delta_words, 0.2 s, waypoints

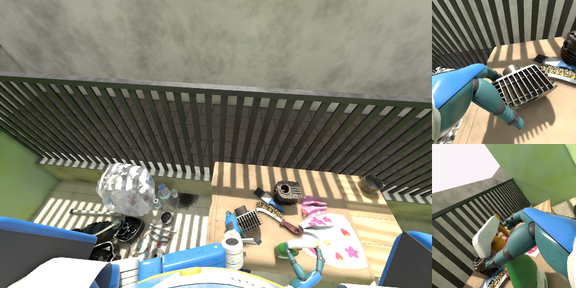R 317 712 96, 5 9 99, 100 -8 -5, 88, tips 15 -4 125, 21 98 125, 4 98 125. L 105 811 190, 42 90 10, 40 -9 -91, 96, tips 15 12 123, 21 -106 124, 4 -106 125. Base. Camera 885, 0 77 64, 100 0 0

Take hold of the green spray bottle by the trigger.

R close 1t500502500i500497500m500497500 L right 0 B500500500
